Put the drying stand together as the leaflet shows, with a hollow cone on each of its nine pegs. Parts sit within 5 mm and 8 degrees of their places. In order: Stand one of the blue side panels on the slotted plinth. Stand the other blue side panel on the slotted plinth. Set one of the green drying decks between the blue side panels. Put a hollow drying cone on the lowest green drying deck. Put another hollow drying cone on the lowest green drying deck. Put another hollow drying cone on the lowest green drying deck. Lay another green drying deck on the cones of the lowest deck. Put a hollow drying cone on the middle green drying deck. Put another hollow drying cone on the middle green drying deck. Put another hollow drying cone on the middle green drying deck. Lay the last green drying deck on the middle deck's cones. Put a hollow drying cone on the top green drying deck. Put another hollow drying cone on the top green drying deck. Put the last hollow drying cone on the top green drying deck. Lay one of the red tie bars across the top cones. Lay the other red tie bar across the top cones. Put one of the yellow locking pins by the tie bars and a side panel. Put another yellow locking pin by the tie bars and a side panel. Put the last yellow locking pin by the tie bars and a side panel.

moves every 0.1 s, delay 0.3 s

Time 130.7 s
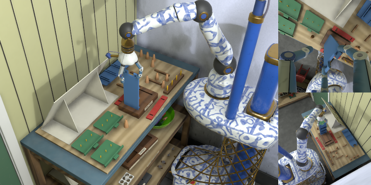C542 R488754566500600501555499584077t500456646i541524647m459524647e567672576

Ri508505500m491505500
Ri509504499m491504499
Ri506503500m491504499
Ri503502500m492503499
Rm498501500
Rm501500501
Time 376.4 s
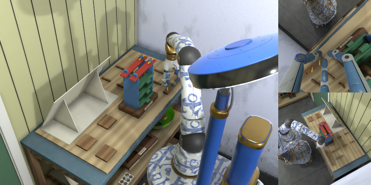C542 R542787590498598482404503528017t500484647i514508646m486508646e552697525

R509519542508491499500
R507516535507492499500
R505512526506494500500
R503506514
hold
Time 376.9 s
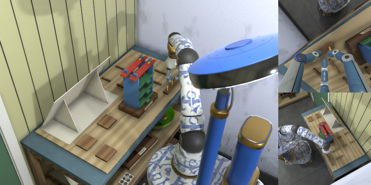C542 R548797613500600493401501511017t500484647i514508646m486508646e553710540

hold
hold
hold
R500503501
R500506501
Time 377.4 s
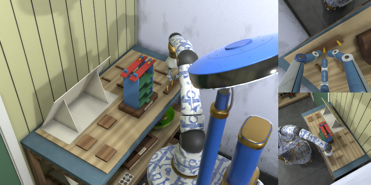C542 R549801620500600498400500505017t500484647i514508646m486508646e554714543

R500510500501499500500
R500513500
R501512499
R501509500
R500504500
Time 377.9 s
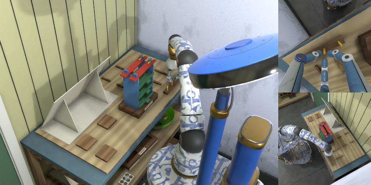C542 R549805620500600499400500504017t500484647i514508646m486508646e554715544

hold
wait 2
Rt500505500i496498500m504498500
hold
Rt500505500i496498500m504498500
Rt500505500i496498500m504498500
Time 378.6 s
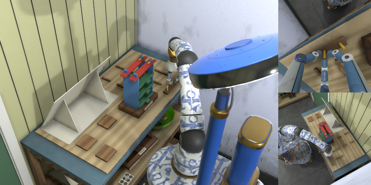C542 R549807620500600499400500504017t500484647i514508646m486508646e554715545

Rt500505500i496498500m504498500
Rt500505500i496497500m504498500
Rt500502499i497498498m504498498
Rt500505496i492495495m508495495
Rt500508494i489493492m511493492
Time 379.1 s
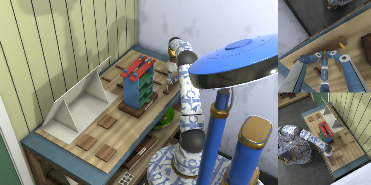C542 R549807620500600499400500504005t500491647i510506647m490506647e554715545

Ri489494493
R500498500m510495494
R500495500t500508496i490495494
R500490500
R500487500
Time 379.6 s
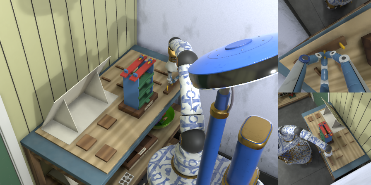C542 R549807620500600499400500504003t500491646i509504646m491504646e554715545

R500481496500499498500
R498473490500496495500
R495464483500492491500
R493457477499489487500
R492454473499488485500
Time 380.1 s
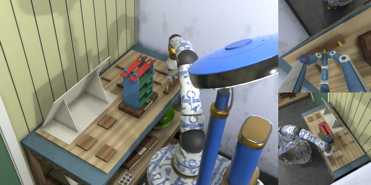C542 R549802620501600499400501504003t500491646i509505646m492505646e553713543

R491452472499487484500
R492452471498487484500
R492453472498487484500
R491454471499487484500
R489455470499486483500
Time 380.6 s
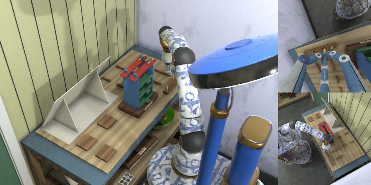C542 R547780608522598502404522485003t500491646i509505646m492505646e546700529

R483458469498485481500
R475464468498483478500
R469468467498480476500
R467469465498479475500
R465473466498479474500
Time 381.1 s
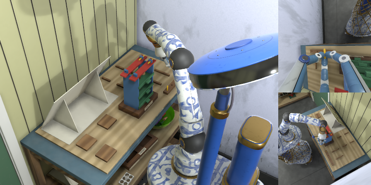C542 R541754592551586511423550460003t500491646i509505646m492505646e541690510

R462481468498480474500
R459488470499479474500
R457493472499479474500
R456495472499479474500
R456497473498479475500
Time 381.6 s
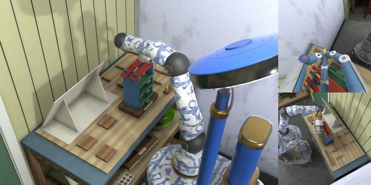C542 R526741577573561530466572439003t500491646i509505646m492505646e536688501

R456501474498480475500
R456507477499481476500
R456515482499482478500
R455523485499483480500e466516492
R455527488499484481500e462519484
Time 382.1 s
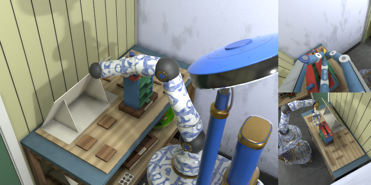C542 R503737564576528559524572435003t500491646i509505646m492505646e526691497

R457528490499484482500e464520481
R469523495498487487500e474516484
R485517503498492493500e487508491
R498510509498496498500e497502498
R504506511498498500500
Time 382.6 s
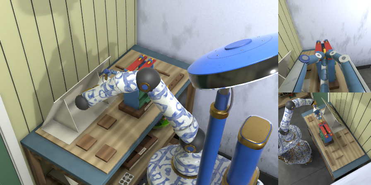C542 R480748557560503580565555448003t500492646i509505646m492505646e508700491

R505503507
R503501503
hold
hold
hold
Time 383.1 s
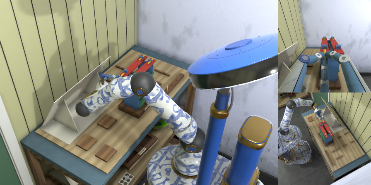C542 R477753560554502584573549452003t500492646i509505646m492505646e505702490

hold
R501500502499501501500t500507497i489496494m510494494
R501500504498502501500
R502500506498502501500
R503500506498502501500
R504500506
R504500506499500501500
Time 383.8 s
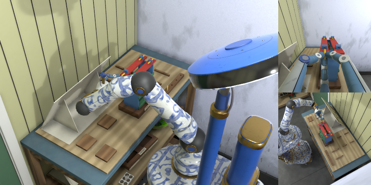C542 R477753561556504583571549449003t500491646i508505646m491504646e505702491

R503500506499500501500
R503499505
R503499504499500500500
R502499503
hold
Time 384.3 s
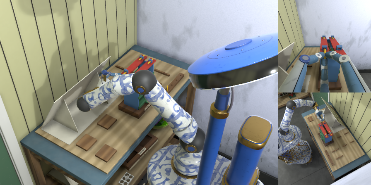C542 R479754564557507582570549448003t500491646i508505646m491504646e506701492

hold
hold
Rt500506497i492496495m508496495
Rt500502499i497499499m503499499
Rt500499500i501500500m499500500
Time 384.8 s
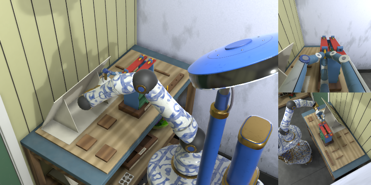C542 R480753565557508582570548447003t500491646i508505646m491504646e507701492

Rt500498500i501501500m499500500
Rt500498500i501501500m499501500
Rt500498500i502501500m498501500
Rt500495500i504502500m496503500
hold
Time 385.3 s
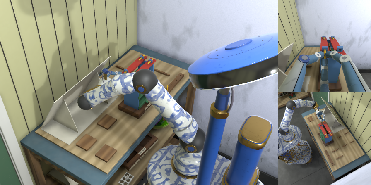C542 R480753565557508582570548447007t500489647i510506646m490505647e507701492

hold
hold
R500500500499500501500t500499500
R498499496497499503500
R496498492493499505500
